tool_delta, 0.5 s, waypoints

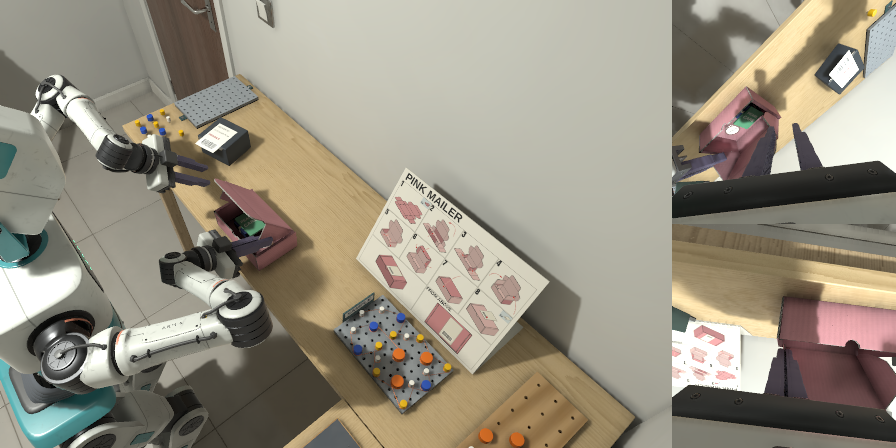R -182 1036 754, 71 38 59, -63 -2 78, 2. L -350 937 893, 52 74 43, -21 -38 90, 32. Base. Camera 1125, 0 79 62, 100 0 0

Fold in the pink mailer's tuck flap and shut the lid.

R502498501501501499498 L462497486513513540506 B500500500
